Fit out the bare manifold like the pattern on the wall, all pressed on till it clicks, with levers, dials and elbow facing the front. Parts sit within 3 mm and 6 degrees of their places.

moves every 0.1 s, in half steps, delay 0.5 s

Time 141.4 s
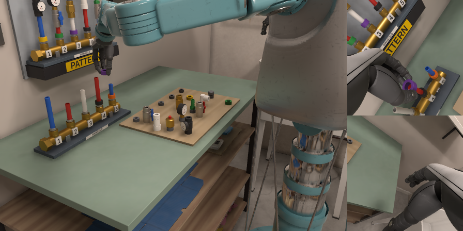C525 R606566595500600500436500577096t515488623i521606624m504606625e673568568 L437579513500600500566500425021t515474625i521438626m504437625e484525429

hold
Lt502489497i499510497m500502499
L502500499t502491498i499508498
hold
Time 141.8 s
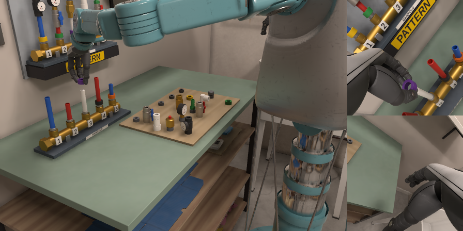C525 R606566595500600500436500577096t515488623i521606624m504606625e673568568 L425586505500600500571500429021t515473625i521438626m504437625e484528430

Lm500501500
L500502500504500498500i499509497
L500506500507500497500
L499512498
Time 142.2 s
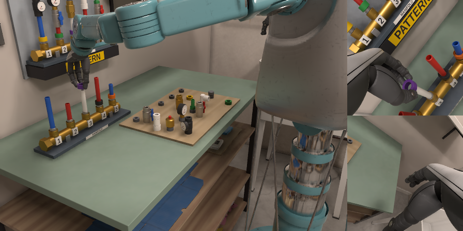C525 R606566595500600500436500577096t515488623i521606624m504606625e673568568 L425587505500600500571500430021t515473625i522438626m504437625e484528430

L499520498504500498500
L500536500
L500554500
L500570500
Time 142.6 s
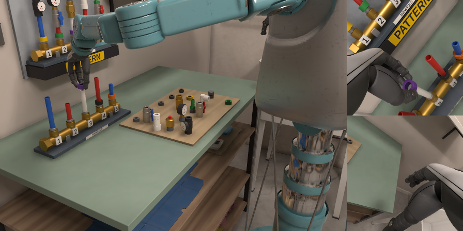C525 R606566595500600500436500577096t515488623i521606624m504606625e673568568 L425588505501600502571501430021t515474625i521438626m504437626e484528429

L500574500
L500560500
L500538500
L502518499
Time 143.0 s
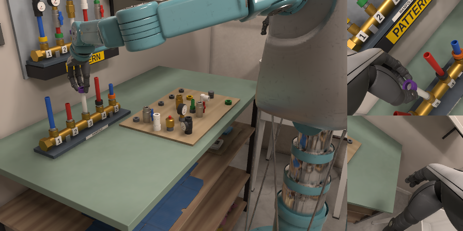C525 R606566595500600500436500577096t515488623i521606624m504606625e673568568 L425594504502600504571502430021t515474625i521438626m504437626e485531430

hold
hold
Lt501493498i499507498
Lt500498500i500502500m500501500
